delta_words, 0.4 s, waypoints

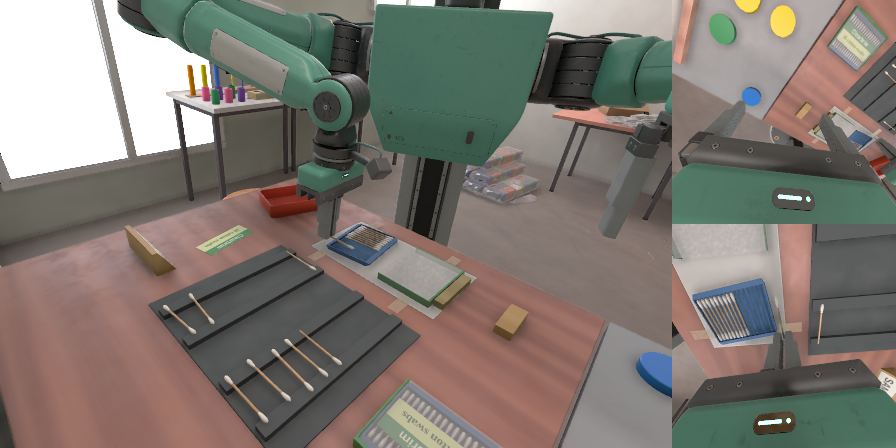R 2 303 522, -4 100 2, -62 -1 -79, 4. L 310 138 257, 0 100 0, -94 0 35, 110. Camera 351, 3 49 87, 100 -6 0

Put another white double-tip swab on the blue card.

R right 42 down 18 away 36 ccw 1 open 2 L right 0 tipaway 0
